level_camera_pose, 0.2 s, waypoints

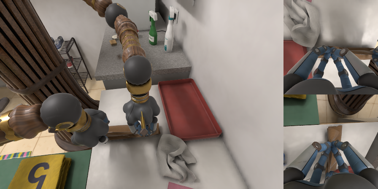R -199 509 250, -2 96 26, 64 -19 74, 3, tips 0 -10 180, 13 1 181, 1 13 180, -10 0 180. L -20 504 261, 1 99 -14, -64 -10 -76, 2, tips 0 10 180, 14 -1 180, 0 -12 180, -14 -1 180. Base. Camera 1419, -4 74 68, 100 5 0
R450627313498596526564481574003t500500500i500500500m500500500r500500500 L495626315501599486436490424002t500500500i500500500m500500500r500500500 B500500500

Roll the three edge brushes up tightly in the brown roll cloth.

R450629310498595530564478574000t500523485i466499477m498467477r531500477 L495628312502599485436489424000t500476485i466501477m500533477r533501478
